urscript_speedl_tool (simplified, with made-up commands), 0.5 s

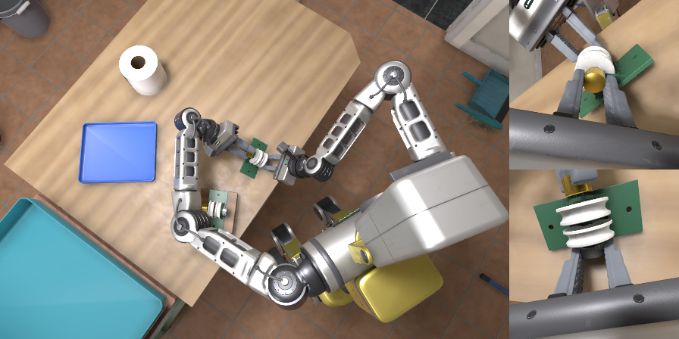R 43 1000 228, -63 74 24, 36 0 93, 24. L -20 959 253, 79 54 -29, -61 73 -30, 24. Base. Camera 1026, 0 98 20, 100 0 0

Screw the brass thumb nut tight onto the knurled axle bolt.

right: speedl(in_tool([0.000, 0.000, 0.000, 0.00, 0.00, 0.00]), a=5)
right: rq_move(254)
left: speedl(in_tool([0.000, -0.001, 0.002, -0.01, 0.00, -0.67]), a=5)
left: rq_move(164)
set_base([0.000, 0.000, 0.000])
